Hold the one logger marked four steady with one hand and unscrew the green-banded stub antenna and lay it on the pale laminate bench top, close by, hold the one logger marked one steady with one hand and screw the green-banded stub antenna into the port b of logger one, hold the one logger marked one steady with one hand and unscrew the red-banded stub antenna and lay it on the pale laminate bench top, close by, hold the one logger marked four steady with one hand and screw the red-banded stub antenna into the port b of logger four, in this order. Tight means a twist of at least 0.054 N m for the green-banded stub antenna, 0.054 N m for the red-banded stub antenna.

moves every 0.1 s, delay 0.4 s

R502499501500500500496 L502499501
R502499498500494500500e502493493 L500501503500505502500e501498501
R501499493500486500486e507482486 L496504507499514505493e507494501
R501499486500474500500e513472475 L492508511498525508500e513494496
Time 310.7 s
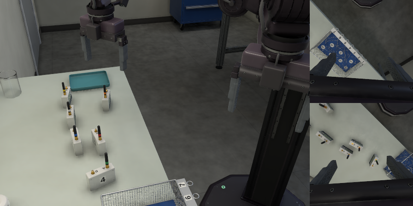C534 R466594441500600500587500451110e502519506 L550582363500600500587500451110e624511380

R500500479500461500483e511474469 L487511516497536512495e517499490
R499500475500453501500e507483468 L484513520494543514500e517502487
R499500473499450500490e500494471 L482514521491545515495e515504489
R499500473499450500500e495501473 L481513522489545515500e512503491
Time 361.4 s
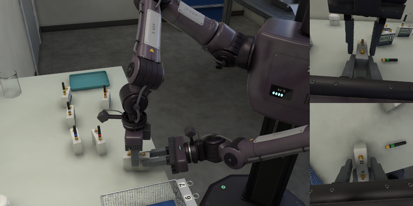C534 R486662416500600500499500600040e499559483 L491662417402521499499500600024e605597376

hold
hold
hold
R501498500
hold
hold
R501498500 L501499501500500500526
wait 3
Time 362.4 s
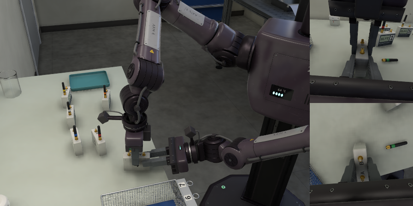C534 R486662416500600500499500600025e499559483 L491662417402520499499500600024e605597376

hold
hold
R501498501 L503499500
R501494501 L508498500
R500491500500499500500 L514496500e508502490
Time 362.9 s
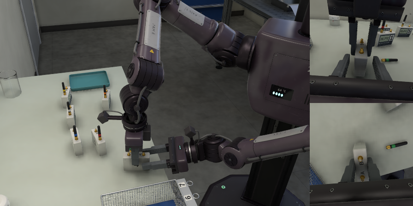C534 R486662416500600500499500600025e499559483 L491662417402521499499499600050e605597376

R495492496500496500500 L520495501e513506485
R488495491500492500500 L522494501e515506485
R479497485500486500500 L519495500e513505488
R471498481500481501500e500503473 L514496500e510504492
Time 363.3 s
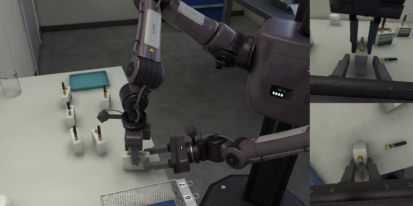C534 R486660416500600500498500600025e499558484 L494661417402521499499500600050e607597374

R468499479500479501500e496510472 L508497501e505503496
R469500480499479500500e496513472
R471499481499480500500e500510470
R475500483500483501500
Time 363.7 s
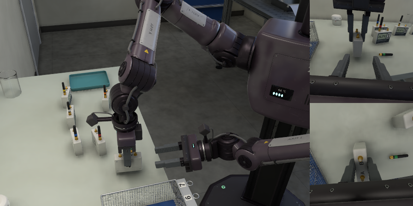C534 R478659411500600500482500598025e500557479 L502659417402521499499500600050e612599370

R485504489500489501500
R495507496500496500518
R499505500499499500500
hold
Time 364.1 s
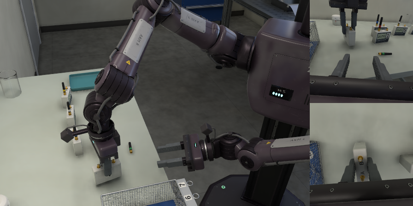C534 R464659402500600500453500588025e499561467 L503659417402521499499500600050e613599369

hold
hold
hold
hold
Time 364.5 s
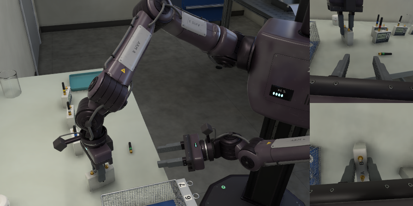C534 R461662400500600500447500585025e500563462 L503659417402521499499500600050e613599369

hold
R501489501
R501478501e502496500
R502467501e503494501
R502460501e507489500
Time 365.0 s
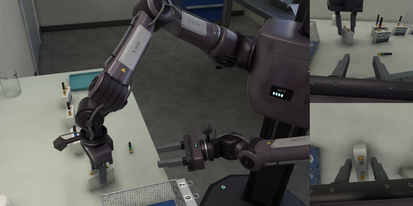C534 R461662400500600500447500585043e500563462 L503659417402521499499500600050e613599369

R502457502500502500500e510486497
R501459506501507500500e510486499
R498474519501523500500
R495489533500540500500
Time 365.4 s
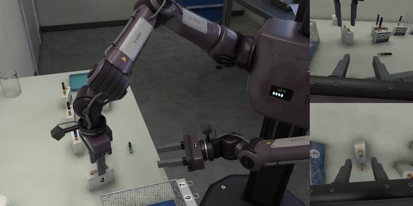C534 R461651400500600500447501585043e500561464 L503659417402521499499500600050e613599369

R493499541500547500500e491505533
R493501542500548500500e496501531
R494501540500549500500e500498528
R495501540500549500500e503496527
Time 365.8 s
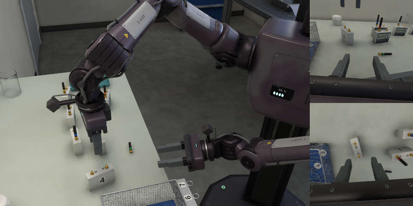C534 R460637408500600500479500598043e502556472 L503659417402521499499499600050e613599369

R495501540501548500500e505496525
R495501538501545500500e506496521
R496501529500536500500e505497515
R498500520500524500500e502500510
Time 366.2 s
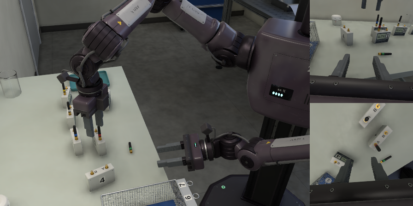C534 R457638426500600499551501586043e502555487 L503659417402521499499499600050e613599369

R500499510501512500500
R501499503501504500500
hold
hold
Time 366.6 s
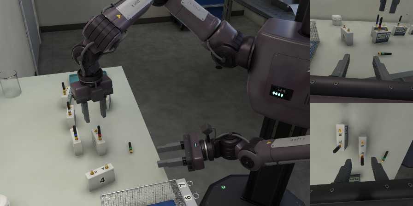C534 R455639438500600499587501550043e504554495 L503659417402521499499500600050e613599369

R501507501
R501516501
R502525500
R501529500
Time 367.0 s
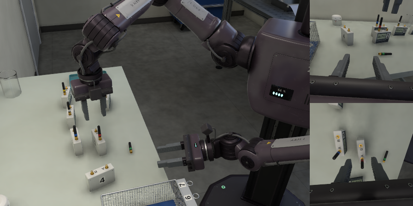C534 R454639440500600500590500543043e504554496 L503659417402521499499499600050e613599369

R501531500
R502531500
R502526500
R501518501499499500460
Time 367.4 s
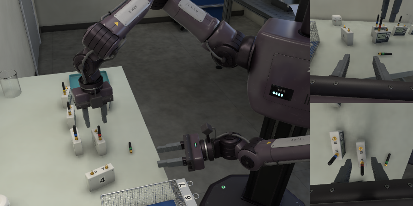C534 R454648440500600500590500544043e502557496 L503659417402521499499500600050e613599369

R501508501499499501460
R502502501500500501460
R502499500500500500460
hold
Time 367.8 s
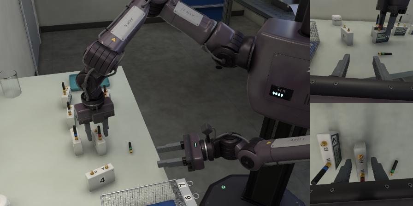C534 R454661440500600500590500544043e498563496 L503659417402521499499499600050e613599369

hold
hold
hold
hold
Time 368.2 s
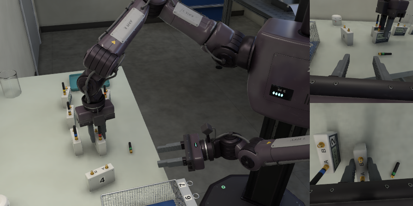C534 R454662440500600500590500544025e497564496 L503659417402521499499500600050e613599369

hold
R505493498500496500500
R510489493500491500500
R521491485500481500500
R530496479500471500500
R534498476500467500500
R534498476500467500500
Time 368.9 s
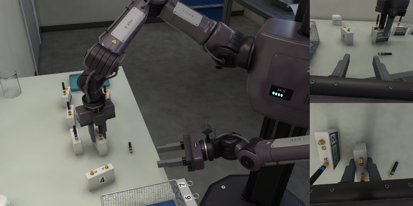C534 R455661439500600500588500548024e498563496 L503659417402521499499500600050e613599369

R534498477500467500500
R535499477499466500500 L500500501
R534499478499467500500 L494501501
R531500481500470500500e501498484 L488502500
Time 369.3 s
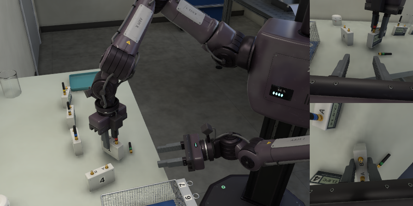C534 R468659429500600500559500581024e500559492 L503659417402521499499499600050e613599369

R521504489500481500500e496505489 L484502500e495513504
R509508496500492500500 L483502500e496518504
R503505499 L484503500e496516505
L486502500
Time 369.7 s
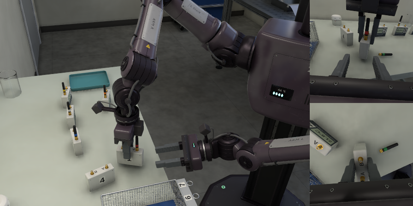C534 R484660418499600500506500600024e502554483 L500660417402521499499499600050e612601370

L493501500
hold
hold
R501499501500500500514 L502498500499500500460
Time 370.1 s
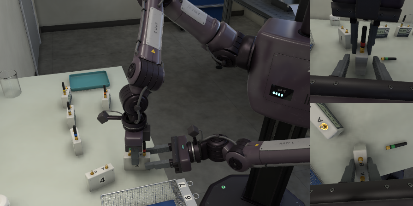C534 R486662417500600500499500600025e501555482 L493661417402521499499499600050e611606371

R501499501500500500512 L501498500499500500460
L501499500500500500460
hold
L501499501500500500460
L501499501500500500471
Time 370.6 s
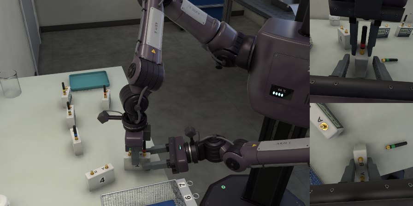C534 R486662417500600500499500600024e501555482 L491661417402521499499500600050e610607372

hold
hold
R501498500
R501489500
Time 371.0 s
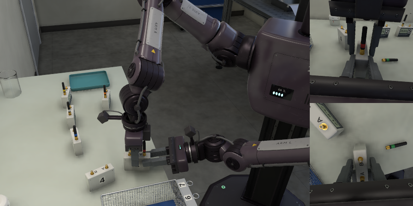C534 R486662417500600500499500600036e501555482 L491661417402521499499500600025e610607372

R501478500
R501466501e505494509
R501459501499498500500e504496513
R498459504496491499500e505496520
R494465508492483499500
